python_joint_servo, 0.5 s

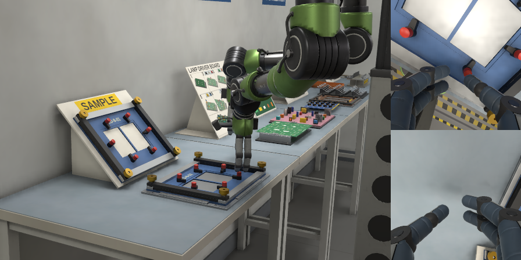R joints -7 -12 97 -40 -78 -96, 399 -250 97, 0 0 -100, -34 94 0, 17, tips 0 -18 146, 12 16 147, -12 17 147. L joints -47 -19 95 14 -38 159, 281 -15 55, 0 0 -100, 50 -87 0, 19, tips 0 19 147, 12 -16 146, -12 -17 147. Torso joints 825. Base. Camera -228 1308 468, 43 -88 -22, -89 -45 3
right.servo_j([-0.127, -0.209, 1.696, -0.695, -1.366, -1.684])
right.gripper.move(0.017)
right.move_thumb(0.000, -0.018, 0.146)
right.move_index(0.012, 0.016, 0.147)
right.move_middle(-0.012, 0.017, 0.147)
left.servo_j([-0.814, -0.327, 1.664, 0.243, -0.662, 2.769])
left.gripper.move(0.019)
left.move_thumb(0.000, 0.019, 0.147)
left.move_index(0.012, -0.016, 0.146)
left.move_middle(-0.012, -0.017, 0.147)
torso.move(0.825)
base.move(0.000, 0.000, 0.000)

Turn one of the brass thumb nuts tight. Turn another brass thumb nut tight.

right.servo_j([-0.218, -0.239, 1.731, -0.686, -1.319, -1.752])
right.gripper.move(0.031)
right.move_thumb(0.000, -0.025, 0.146)
right.move_index(0.012, 0.023, 0.147)
right.move_middle(-0.012, 0.024, 0.147)
left.servo_j([-0.741, -0.355, 1.721, 0.297, -0.709, 2.679])
left.gripper.move(0.016)
left.move_thumb(0.000, 0.017, 0.146)
left.move_middle(-0.012, -0.016, 0.147)
